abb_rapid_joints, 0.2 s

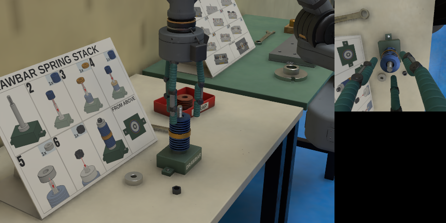R joints 28 -77 26 102 -16 60 -94, 440 199 140, 0 1 -100, -81 -59 -1, 64. Torso joints 752. Camera -71 1151 631, 45 -79 -41, -87 -50 0
MoveAbsJ [28.4,-76.8,26.1,101.9,-15.9,60.2,-94.4], vmax, fine, tool0;
g_MoveTo 63.7;
Set_torso [751.9];

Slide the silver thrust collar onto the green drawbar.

MoveAbsJ [25.9,-74.0,22.4,98.8,-18.6,68.6,-97.2], vmax, fine, tool0;
